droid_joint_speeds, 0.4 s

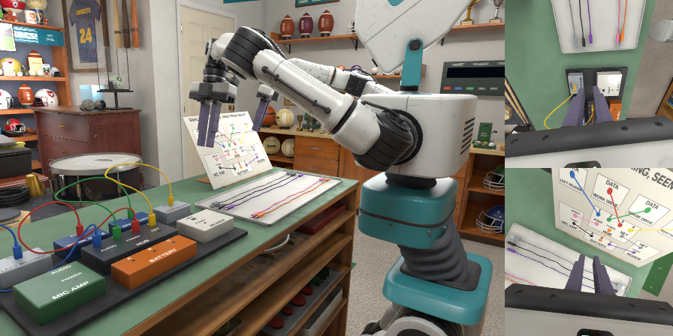R joints 112 20 -95 54 -79 86 14, 650 -148 225, 30 11 -95, 36 -93 0, 19. L joints 126 23 -116 67 -67 104 -45, 532 237 226, -3 25 -97, -99 -15 -1, 20. Torso joints 335. Base. Camera -158 896 380, 60 -76 -23, -78 -62 1

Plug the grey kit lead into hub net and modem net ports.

[0.00, -0.01, 0.00, -0.01, 0.00, 0.00, 0.00, 0.85, 0.00, 0.01, 0.00, 0.00, 0.00, 0.00, 0.00, 0.85, 0.000, 0.004, 0.000, -0.132]
